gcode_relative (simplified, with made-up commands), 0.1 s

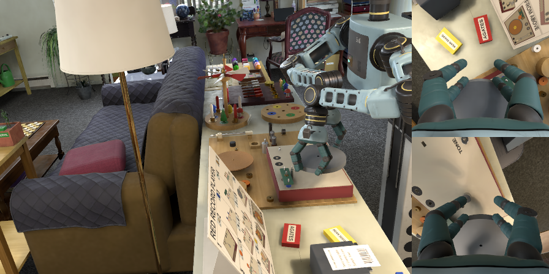R 258 150 160, -1 -1 -100, -87 49 1, 45, tips 18 -30 131, 19 31 131, -19 31 131, -19 -31 131. L 356 326 168, 17 30 -94, 87 -49 0, 45, tips 19 31 131, 19 -30 131, -19 -31 131, -19 31 131. Base. Camera 592 1355 772, 6 -91 -42, -100 -2 -10

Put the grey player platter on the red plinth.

T1 G91 G1 X-1.8 Y-0.1 Z0.5 A0.0 B0.0 C0.0 S44.7
T2 G91 G1 X-1.9 Y0.0 Z0.7 A0.0 B0.0 C0.0 S44.4
M100 (base) -16.4 -1.2 0.1
